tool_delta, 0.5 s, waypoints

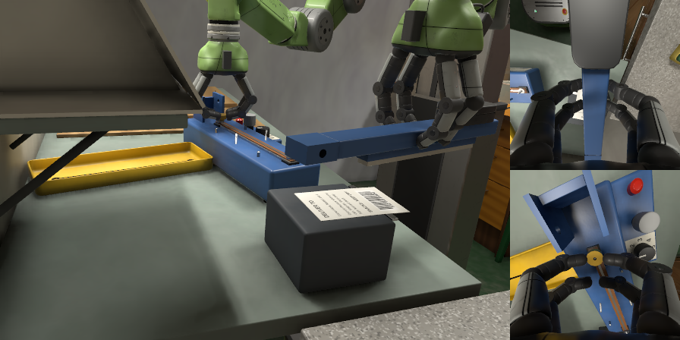R -54 214 848, 1 100 -3, 98 0 22, 19, tips 18 -17 130, 18 18 129, -18 13 128, -18 -12 128. L 203 132 517, 0 100 0, 52 0 -86, 29, tips 18 22 146, 18 -23 146, -18 -23 146, -18 22 146. Base. Camera 292, 2 35 94, 100 -5 0

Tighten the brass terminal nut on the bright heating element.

R506513500498500411483t500506498i500493497m500494498r500506498 L501500499500500500485t500467483i501546472m501546472r501454472 B500500500
